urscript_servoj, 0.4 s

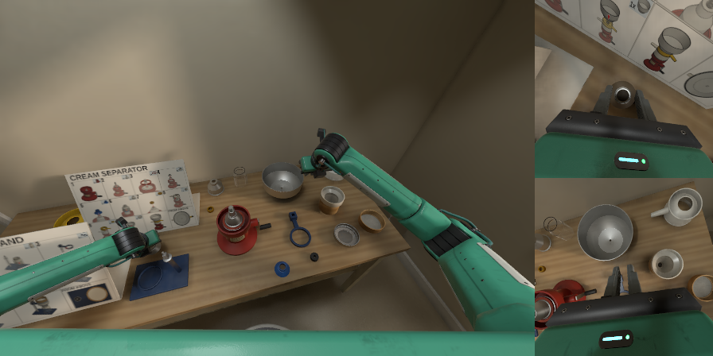R joints 50 32 -51 106 -140 90 43, 657 -155 258, 48 8 -88, 16 -99 0, 13. L joints 15 69 -52 110 -155 60 88, 474 472 33, 39 25 -89, 56 -83 1, 42. Torso joints 750. Base. Camera 136 2 763, 70 0 -72, 1 -100 0
servoj([0.8750, 0.5651, -0.8824, 1.8433, -2.4476, 1.5738, 0.7425]) # right
rq_move(224) # right
servoj([0.2615, 1.2067, -0.9157, 1.9137, -2.6985, 1.0524, 1.5329]) # left
rq_move(157) # left
set_torso([0.750])
set_base([0.000, 0.000, 0.0000])

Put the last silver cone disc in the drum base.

servoj([0.2571, 1.2019, -0.9168, 1.9085, -2.7036, 1.0483, 1.5346]) # left
rq_move(217) # left
set_base([0.000, 0.000, -0.0001])
